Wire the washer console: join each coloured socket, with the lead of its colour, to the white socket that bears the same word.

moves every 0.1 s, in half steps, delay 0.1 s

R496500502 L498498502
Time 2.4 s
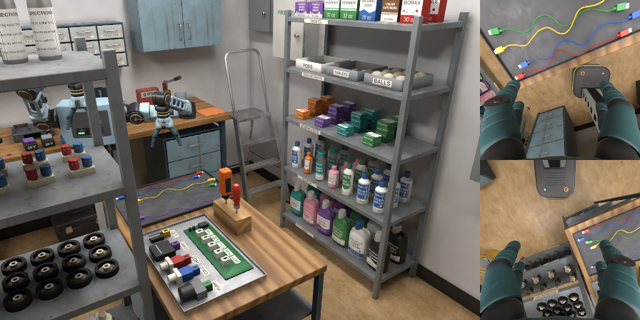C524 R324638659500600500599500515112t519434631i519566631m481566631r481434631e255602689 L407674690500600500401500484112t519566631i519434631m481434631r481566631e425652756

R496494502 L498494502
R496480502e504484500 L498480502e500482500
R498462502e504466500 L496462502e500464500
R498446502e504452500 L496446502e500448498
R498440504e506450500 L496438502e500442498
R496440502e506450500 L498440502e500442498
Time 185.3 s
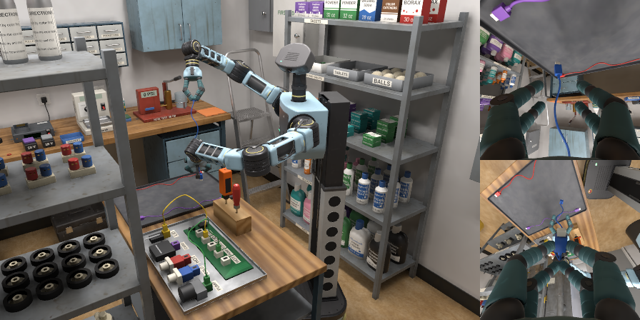C524 R448613670503591458600500509012t519487630i519515631m481504632r481494632e498598738 L451685643494568573400500491048t519532631i519468631m481469631r481532631e514640555

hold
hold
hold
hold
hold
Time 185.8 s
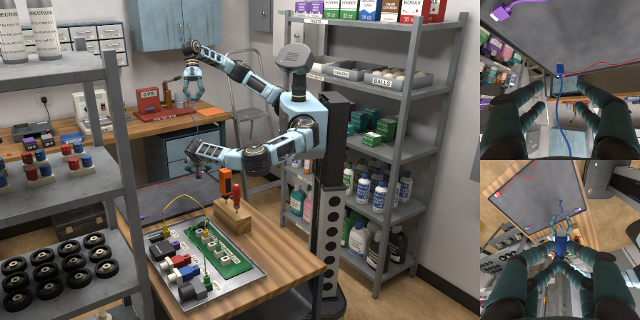C524 R448613670503591458600500509012t519487630i519515631m481504632r481494632e498598738 L451685643494568573400500491048t519532631i519468631m481469631r481532631e514640555

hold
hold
L500502504496504500500t500498500i500502500m500502500r500498500
L498506510492508498500t500494499i500508499m500508499r500492499
L494514518486514494500t500498500i500503500m500502500r500497500
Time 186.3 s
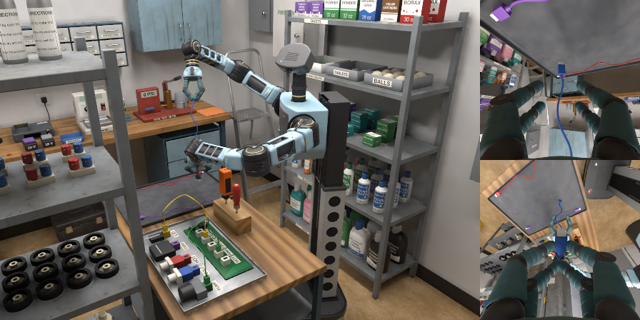C524 R448613670503591458600500509012t519487630i519515631m481504632r481494632e498598738 L451686643494568573400500492047t519531631i519468631m481469631r481532631e514640556

L490522524482518490500t500494499i500509499m500509499r500491499
L490526530480520490500t499500500i500499500m500499500r500501500
L494528532482518492500
L500528532486514496500m500497501
L504524530490510496500t500501500
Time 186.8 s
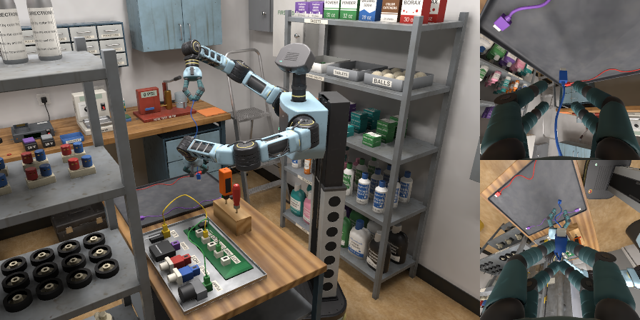C524 R447613670503591458600500509012t519487630i519515631m481504632r481494632e498598738 L449690647507576565400506503036t519526631i519474630m481475630r481526631e505640567

L506520524492506498500
L504514516494504498500
hold
L502502504
hold
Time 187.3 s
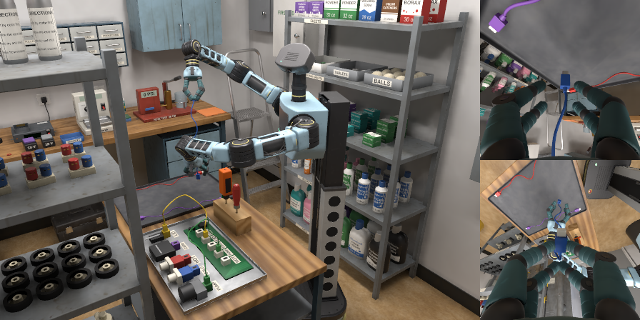C524 R448613671503591458600500509012t519487630i519515631m481504632r481494632e498598738 L449695653513580558401509510040t518528631i519472631m481472631r481528631e502640574

hold
hold
Rt500518491i500472485m500469478r500530480 L502502502500502502500t500495500i500504500m500505499r500496500
Rt500528483i500459470m500457461r500542463 L500508508500502504500m500505499
Rt500532479i500455463m500454453r500546455 L498514514m500504499r500496500
Ri500455463 L496518518498502506500t500497499i500506499m500506499r500494499
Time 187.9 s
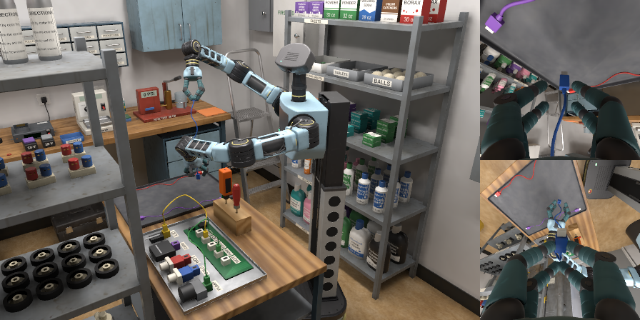C524 R448613670503591458600500509010t519488629i519515630m481503632r481494632e498598738 L449696654513580558401508510033t518524631i519475631m481475631r481525631e502641575

L498516520t500486496i500522493m500522493r500478493
L500512520t500495499i500507499m500507499r500493499
Rm500454453 L502508518500500502500t500503502i500496502m500496502r500504502
L504504512t500508503
L504500506
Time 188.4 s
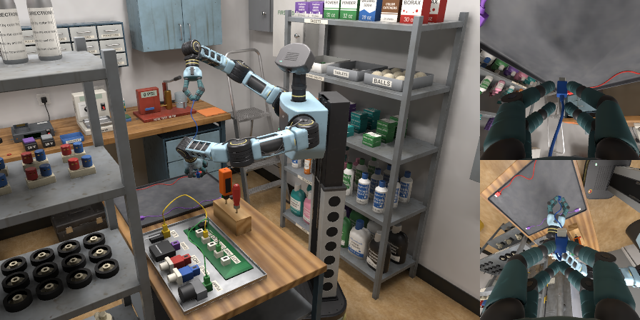C524 R447613671503591458600500509010t519489629i519515630m481503632r481494632e498598738 L448699658511581558401506511021t518519630i519483630m481483630r481517630e500642578

Lt500502500
Lm500498500r500502500
Lt500494500i500505500m500506500r500494500
Lt500495500m500506500
Lt500495500i500506500
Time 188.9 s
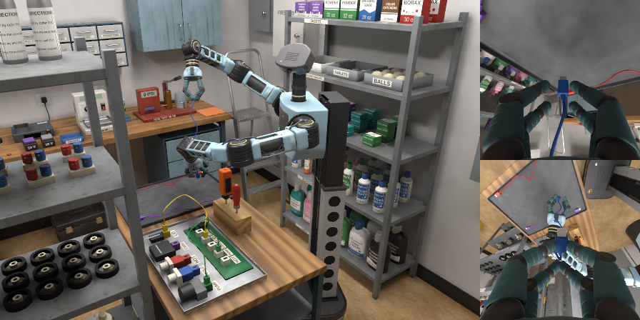C524 R447613671503591458600500509010t519489629i519515630m481503632r481494632e498598738 L448700659511581558401506511028t518522631i519478631m481478631r481522631e500642579

Lt500494500i500506500m500506500r500494500
Li500506500m500506500r500494500
Lt500495500i500506500m500506500r500494500
Lt500494500i500506500m500506500r500494500
Rt499530481 Lt500494500i500506500m500506500r500494500
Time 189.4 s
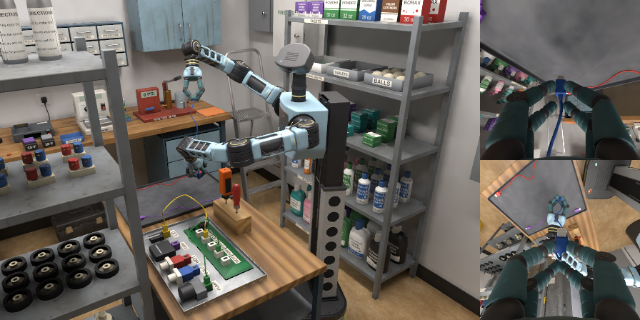C524 R447613671503591458600500509010t519489629i519515630m481503632r481494632e498598738 L448699659511581558401506511009t518512631i519488631m481488631r481512631e500642579

Lt500494500i500506500m500506500r500494500
Lt500495500i500506500m500505500r500495500
Lt500493497i500511495m500511495r500489495
Lt500480488i500530481m500529481r500471481
Lt500470478i500542462m500541463r500459463
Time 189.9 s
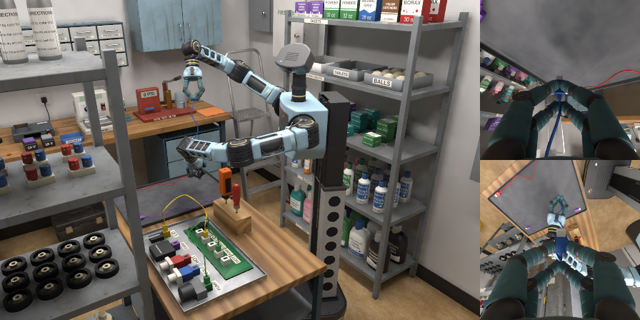C524 R447613671503591458600500509010t518489629i519515630m481503632r481494632e498598738 L448699659511581558401506511000t518507632i519492632m481494631r481506631e500642579

Lt500468474i500545456m500542458r500457458
L502492496t500468475m500542459r500458459
L504480490498498502500e500484494
R504508502498500500500 L506456478496496502500t501470477e504464480
R504524504e500510514 L506430464492494502500e508452470
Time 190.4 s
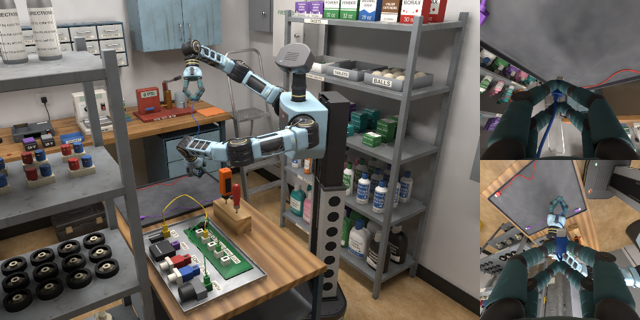C524 R447613671503591458600500509010t518489629i519515630m481503632r481494632e498598738 L448697658510581557401505511000t518504629i519489633m481496630r481505630e501641578

R504550508494500500500e500524532 L508410452490494502500
R502578514490500498500e500538552 L508394446490494502500
R502604520486500498500 L508388444488492502500
R500618522484500498500 L508386444488492502500
R500624522484500500500 L508386452488492502500
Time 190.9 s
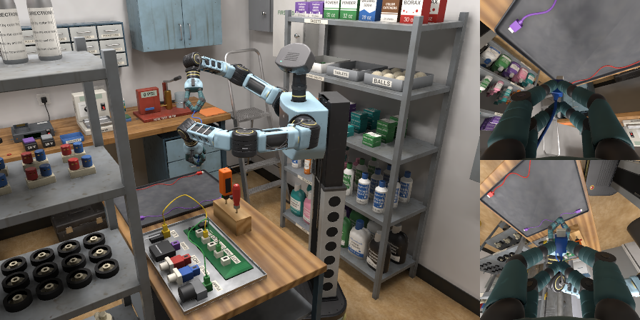C524 R447626672504588453600500509010t518489629i519515630m481503632r481494632e498604747 L449679648506585552400504505000t519504629i519489633m481496630r481505630e504629569

R502626518484500498500 L508386462488492502500
R504622504484500498500 L506384480488492500500
R504618488484500498500 L504384498488492500500
R506612470486500500500 L502384512488492502500
R506608458486500500500 L504384520488492502500
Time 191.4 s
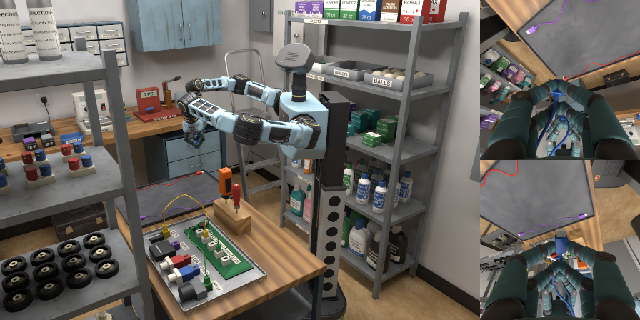C524 R447656674505581441600500509010t518489629i519515630m481503632r481494632e499619759 L450651641501590543400503498000t519504629i519489633m481496630r481505630e508616568

R508606448486500500500e482544486 L504388522488492502500
R508604444486500500500 L504394522488494502500
R508602446488500500500 L504410518490494502500
R506598448488500500500 L504432514494496502500
R504584454490500500500 L502456508496496502500
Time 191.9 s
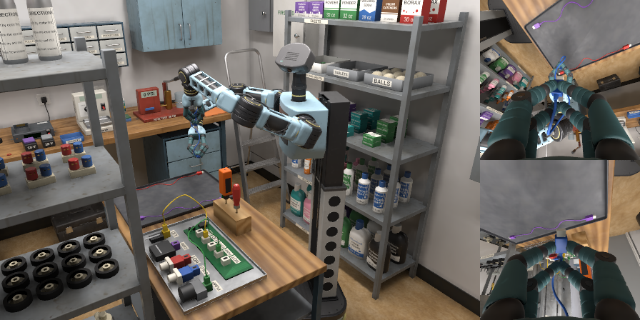C524 R448680662506574433600500509010t518489629i519515630m481503632r481494632e496630757 L450628645498594535400501492000t519504629i519489633m481496630r481505630e507603579

R504562464492500500500
R504538476494502500500
hold
R502504496
hold
